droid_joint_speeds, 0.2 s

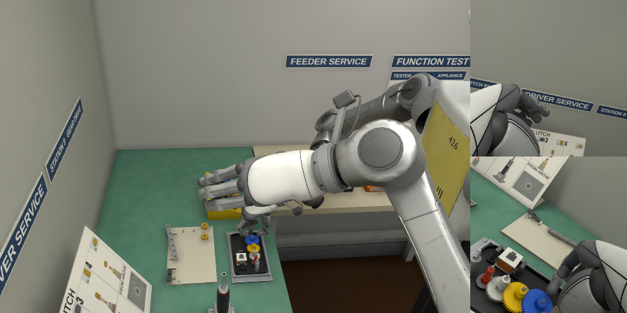R joints 27 46 -69 117 0 -66 78, 531 -146 850, 7 5 -100, 99 13 8, 14, tips 16 29 122, 18 70 124, 7 47 79, -11 44 70. L joints 45 75 -7 135 68 -79 105, 587 265 1394, 34 -66 -67, -90 -43 -3, 104, tips 9 10 133, 25 -112 135, 7 -113 135, -11 -113 131. Torso joints 833. Camera 600 762 1776, 0 -83 -56, -100 -2 4

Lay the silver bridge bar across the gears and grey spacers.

[0.17, 0.13, 0.01, 0.30, 0.20, -0.23, 0.02, 0.94, 0.004, 0.022, -0.004, 0.006, -0.013, -0.003, 0.000, -0.003, -0.019, 0.000, 0.000, -0.010, -0.01, 0.00, 0.00, 0.01, -0.01, 0.00, 0.00, 0.00, 0.000, 0.000, 0.000, 0.000, 0.000, 0.000, 0.000, 0.000, 0.000, 0.000, 0.000, 0.000, 0.004]
